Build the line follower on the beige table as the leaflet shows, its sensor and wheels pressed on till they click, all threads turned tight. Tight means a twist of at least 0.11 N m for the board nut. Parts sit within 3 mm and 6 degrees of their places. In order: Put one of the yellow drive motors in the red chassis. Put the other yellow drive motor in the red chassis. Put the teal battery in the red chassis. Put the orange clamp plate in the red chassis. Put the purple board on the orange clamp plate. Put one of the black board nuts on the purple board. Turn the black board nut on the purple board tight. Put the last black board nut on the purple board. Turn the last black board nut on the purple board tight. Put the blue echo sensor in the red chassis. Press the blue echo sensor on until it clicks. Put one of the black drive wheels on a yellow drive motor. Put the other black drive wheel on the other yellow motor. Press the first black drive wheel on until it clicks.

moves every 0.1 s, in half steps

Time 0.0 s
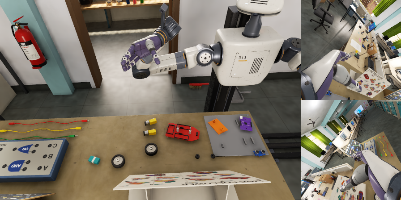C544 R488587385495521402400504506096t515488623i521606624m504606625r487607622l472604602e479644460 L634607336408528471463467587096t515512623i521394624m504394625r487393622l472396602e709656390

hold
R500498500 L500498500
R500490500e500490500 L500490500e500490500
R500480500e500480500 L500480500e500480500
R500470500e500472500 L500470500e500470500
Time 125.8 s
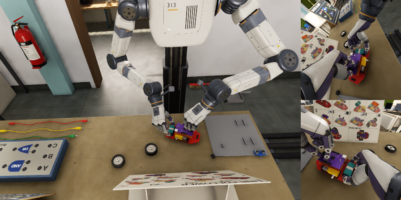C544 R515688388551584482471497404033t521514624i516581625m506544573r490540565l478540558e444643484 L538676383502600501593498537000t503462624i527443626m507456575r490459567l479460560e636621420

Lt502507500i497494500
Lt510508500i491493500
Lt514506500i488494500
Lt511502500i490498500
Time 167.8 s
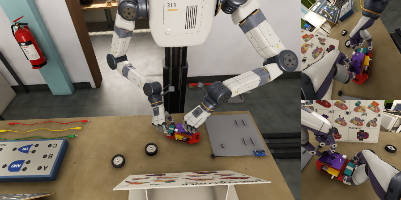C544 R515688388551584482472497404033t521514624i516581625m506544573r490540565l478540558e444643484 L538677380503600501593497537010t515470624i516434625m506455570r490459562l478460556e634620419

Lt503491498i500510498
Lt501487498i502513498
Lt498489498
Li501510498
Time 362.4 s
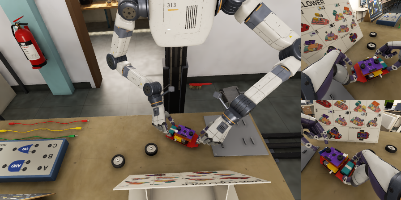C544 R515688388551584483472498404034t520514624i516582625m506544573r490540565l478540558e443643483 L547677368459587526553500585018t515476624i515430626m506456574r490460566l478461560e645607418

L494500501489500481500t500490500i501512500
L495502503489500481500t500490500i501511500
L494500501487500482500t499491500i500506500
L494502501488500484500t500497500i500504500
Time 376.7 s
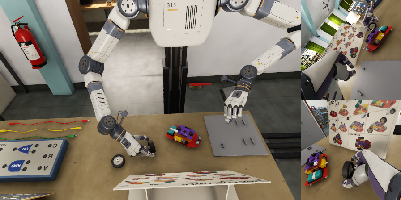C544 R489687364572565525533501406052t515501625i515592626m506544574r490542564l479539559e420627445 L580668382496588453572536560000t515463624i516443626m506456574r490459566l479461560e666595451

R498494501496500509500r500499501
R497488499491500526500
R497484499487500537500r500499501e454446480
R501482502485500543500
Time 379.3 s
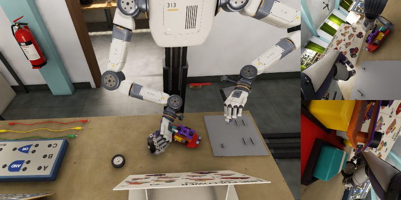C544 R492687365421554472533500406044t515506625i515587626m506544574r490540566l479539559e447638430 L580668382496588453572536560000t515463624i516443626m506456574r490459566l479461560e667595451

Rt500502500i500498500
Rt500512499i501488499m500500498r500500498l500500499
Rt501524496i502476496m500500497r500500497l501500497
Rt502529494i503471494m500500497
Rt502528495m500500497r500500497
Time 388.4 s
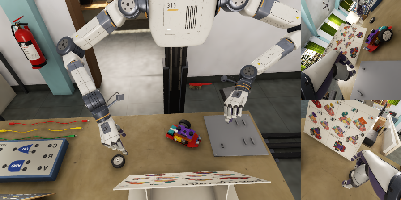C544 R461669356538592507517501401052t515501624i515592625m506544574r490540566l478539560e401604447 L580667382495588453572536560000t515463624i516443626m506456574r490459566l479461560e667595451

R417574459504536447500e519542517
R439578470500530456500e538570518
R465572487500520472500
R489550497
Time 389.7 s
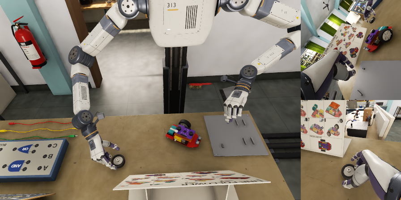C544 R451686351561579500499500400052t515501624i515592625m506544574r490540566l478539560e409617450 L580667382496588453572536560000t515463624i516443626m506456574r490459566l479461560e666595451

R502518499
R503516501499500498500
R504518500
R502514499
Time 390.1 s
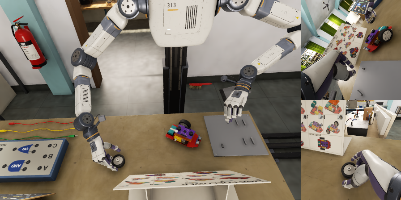C544 R452689351562579499499500400052t515501624i515592625m506543574r490540566l478539560e411619450 L580667382496588453572536560000t515463624i516443626m506456574r490459566l479461560e666595451

R502510499
R502508499
R502508499
hold
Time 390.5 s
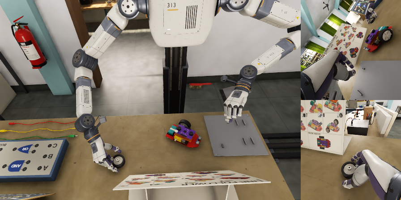C544 R452691350562579499499500400052t515501624i515592625m506544574r490540566l478539560e412621449 L580667382496588453572536560000t515463624i516443626m506456574r490459566l479461560e666595451

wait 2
Rt500512500i500489500
Rt500505500i500496500
hold
Rt500503500i500496500
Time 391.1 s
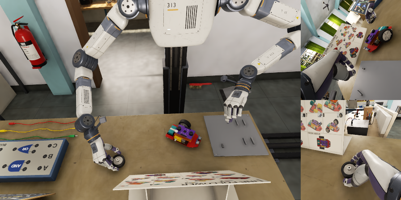C544 R452691350562579499499500400043t515507624i515587626m506543574r490540566l478539560e412621449 L580667382496588453572536560000t515463624i516443626m506456574r490459566l479461560e666595451

Ri500496500
hold
Rt501500500
Rt501507500i501493500m500500499r500500499l501500499
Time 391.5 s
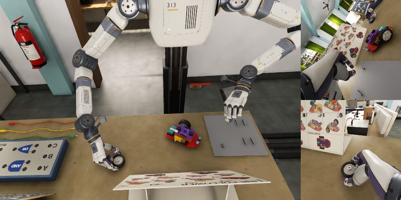C544 R452691350562579499499500400039t515510625i515583626m506544574r490540566l478539560e412621449 L580667382496588453572536560000t515463624i516443626m506456574r490459566l479461560e666595451

Rt501514499i502486499m500500497r500500497l501500497
Rt501517498i502483498
Rm500500497r500500497
Rt501516498i501484498m500500497r500500497l501501497
Rt500513499i500486499m500500497
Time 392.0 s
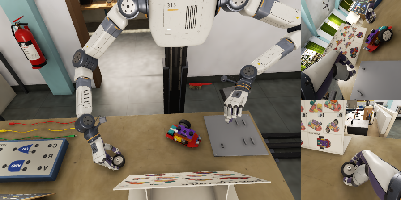C544 R452691350562579499499500400036t515512624i516581626m506544570r490540562l479539556e412621449 L580667382496588453572536560000t515463624i516443626m506456574r490459566l479461560e666595451

Rt500510499i500489499m500500497r500500497
Rt500508499i500492499m500500497r500501497l500500498
Rt501506500i501493500m500500497
Rt501505500i501495500l500501499
Ri501496500r500501500l500501500
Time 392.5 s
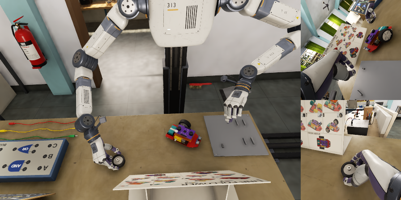C544 R452691350562579499499500400037t515511624i515581626m506544566r490541558l479540553e412621449 L580667382496588453572536560000t515463624i516443626m506456574r490459566l479461560e666595451

R501490502500498504500i500495500m500500501l500501501
R504472503500498512500t500509499i500492499m500501500
R508460502499496523500t500510499i500491499m500501499r499501499l500500499e458442487
R514462508499492535500m500501498l500501498e456430479
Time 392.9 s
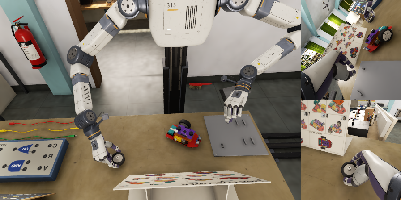C544 R453686351553585500501500400037t515511624i515581625m506545565r490542558l478541553e408615448 L580667382496588453572536560000t515463624i516443626m506456574r490459566l479461560e666595451

R518468511499488542500t501508500r500501498
R524476514499488547500t501507500i501493500
R527480515498490549500t501506500i501494500l501500500
R528484517495490556500t500506500m500500501r500500501l501499501
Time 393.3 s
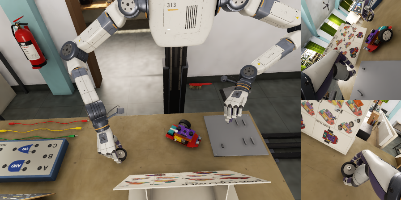C544 R456682354528596502508500400037t516511624i515582626m506545564r490542557l478542552e404609446 L580668382496588453572536560000t515463624i516443626m506456574r490459566l479461560e666595451

R531486519494488559500
R535490522491486562500t500507499i501492499
R536494523491486562500t500509499i500491499
R536498523490486563500t500510499m500500499r500500499l500501499
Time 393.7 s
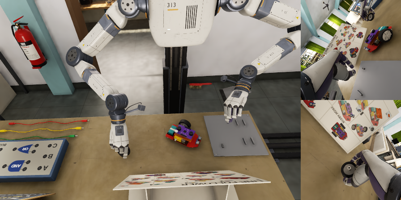C544 R462680358482598496518500402037t515511624i515581625m506545565r490542558l479541553e409615444 L580667382496588453572536560000t515463624i516443626m506456574r490459566l479461560e666595451

R536502523489486561500t500509500m500500498
R536504523486486561500t501507500i501494500m500500499
R534508524484486562500t500506500i501495500m500500501l500500501e550544479
R531512522485488559500t500505500i501496500r500500501l500499501
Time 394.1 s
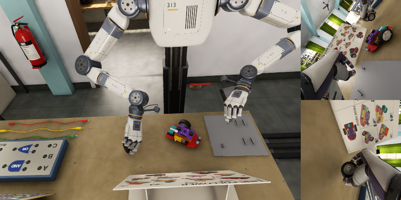C544 R467681362446582484527499404037t516511624i515581625m506545565r490542557l478542552e418623441 L580667382496588453572536560000t515463624i516443626m506456574r490459566l479461560e666595451

R523516517484488557500t500506500i501495500m500499502r500500502l500499502
R516518512486490545500t500507500i500493500
R509524508491492533500t500509499i500492499r499500500l501500500
R505520504494496517500t500510499i500490499m500501498r499500498l500501499
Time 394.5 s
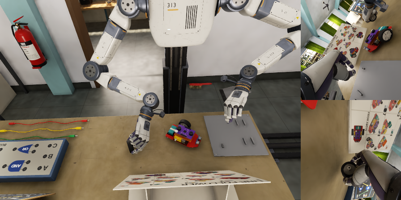C544 R469684364427563474533500406037t516511624i515581625m506544566r490542559l479541553e426630439 L580667382496588453572536560000t515463624i516443626m506456574r490459566l479461560e666595451

R503512501498498508500i501490499r500501498l500501498
Ri501491499r500501498
R500500500t500507500i501493500
Rt500506500i500494500
Rm500499501r500499501l501499501
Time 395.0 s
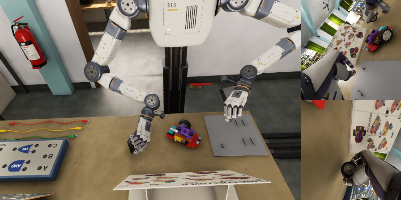C544 R469684364425561473534500406037t515511624i515582626m506545564r490543557l478542552e427631439 L580667382496588453572536560000t515463624i516443626m506456574r490459566l479461560e666595451

Rm500499502r500499502
R500502500t500508499i501492499m500500501
R500504500r500501500
R500508500m500500499
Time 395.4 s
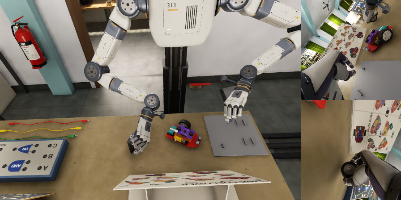C544 R469685364426561473533500406037t515511624i515581625m506545565r490542558l479541553e427631439 L580668382496588453572536560000t515463624i516443626m506456574r490459566l479461560e666595451

R500508500497500499500m500500499
R500510500t500506500i500494500
R501508502i500495500m500500501r500499500
R501508502498500501500t500505500m500500502r500499501l500500501
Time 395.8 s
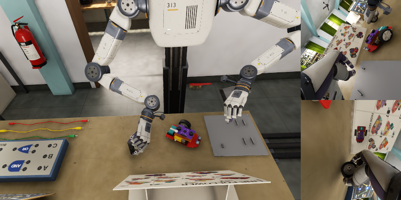C544 R469687364426561473533499406037t515511624i515582625m506544565r490542558l479541553e428631440 L580667382496588453572536560000t515463624i516443626m506456574r490459566l479461560e666595451

R500506500
R500506500t500506500i501493500
Rt500507500
hold
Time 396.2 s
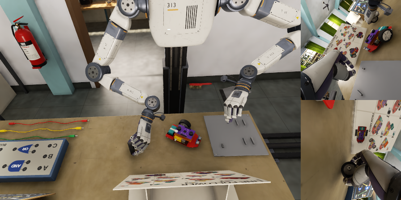C544 R469687364425561472533498406037t515511624i515582626m506544566r490542559l478541553e428632440 L580667382496588453572536560000t515463624i516443626m506456574r490459566l479461560e666595451

Rm500500499r500500499l500500499
Rt501508499i501492499
hold
Rt500504500i500496500
Rt500499500i500501500m500500501r500500501l500500501
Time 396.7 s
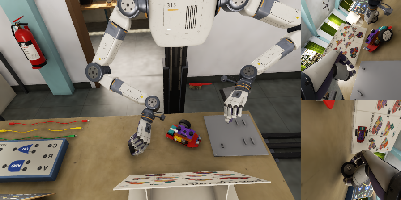C544 R469687364425561472533498406037t515511624i515582625m506544565r490542558l478541553e428632440 L580667382496588453572536560000t515463624i516443626m506456574r490459566l479461560e666595451

Rt500497500i500503500
Rt500496500i500504500
Rt500490500i500510500m500500503r500500502l500500502
Rt500492500i500508500m500499505r500498503
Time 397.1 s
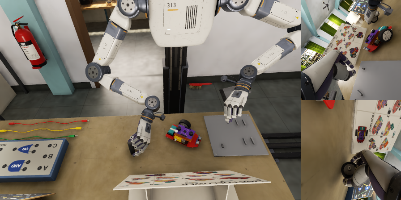C544 R469687364425561472533498406045t515506624i515587625m506544567r490542559l478541554e428632440 L580667382496588453572536560000t515463624i516443626m506456574r490459566l479461560e666595451

Rt500495500m500500505r500498504
Rm500499505r500498503l500500502
Rm500500503r500500502
Rm500500502r500500502
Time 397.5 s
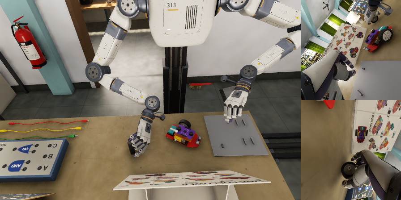C544 R469687364425561472533498406052t515501624i515592625m506543573r490540564l478541556e428632440 L580667382496588453572536560000t515463624i516443626m506456574r490459566l479461560e666595451

R500498500m500500501r500500502l501500502
Rr500500502l501499503
R500494500502500492500
R503488501507498475500
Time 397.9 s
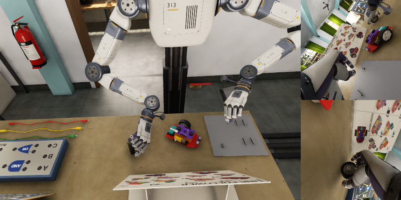C544 R469687364428563473533498406052t515501624i515592625m506543574r490540566l479540559e428631440 L580668382496588453571536560000t515463624i516443626m506456574r490459566l479461560e666595451

R501482502515498457500
R497478499521500444500e440454508
R492478498524500436500e432440511
R485478494525500431500
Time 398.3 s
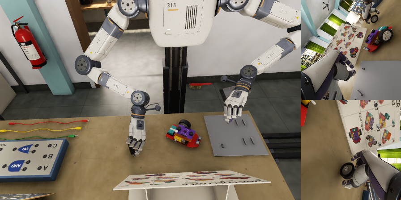C544 R470684365457589483533498406052t515501624i515592625m506543574r490540566l479540559e417623442 L580667382496588453572536560000t515463624i516443626m506456574r490459566l479461560e667595451

R481484495527500430500
R477490492527500430500
R477498492524500433500
R479504491521500440500e462442498
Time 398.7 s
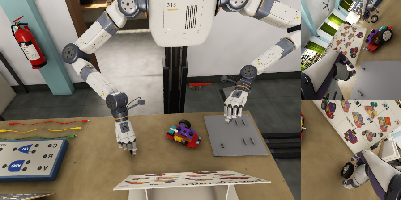C544 R468683364501600500533500406052t515501624i515592625m506543574r490540566l479540559e406611445 L580667382496588453572536560000t515463624i516443626m506456574r490459566l479461560e666595451

R483508494520500445500e473448488
R485510494516500452500e481458483
R487510493513500458500e492474486
R488512495512500464500e502498495
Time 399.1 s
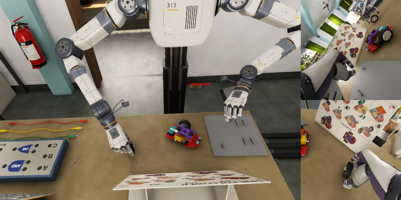C544 R466684363531594511534500406052t515501624i515592625m506543574r490540566l479540559e402602442 L580667382496588453572536560000t515463624i516443626m506456574r490459566l479461560e667595451

R492514498513502465500e510522506
R498516501513502465500e517542513
R503514501509500472500
R502508499505500484500
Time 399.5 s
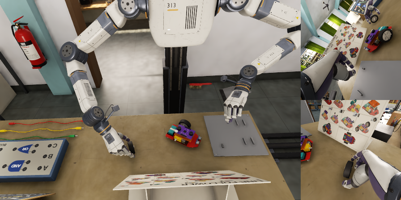C544 R466687363549585517533500406052t515501624i515592625m506543574r490540566l479540559e405608444 L580667382496588453572536560000t515463624i516443626m506456574r490459566l479461560e667595451

R502502499
hold
hold
Rt500511500i500489500
Rt500513500i500488500
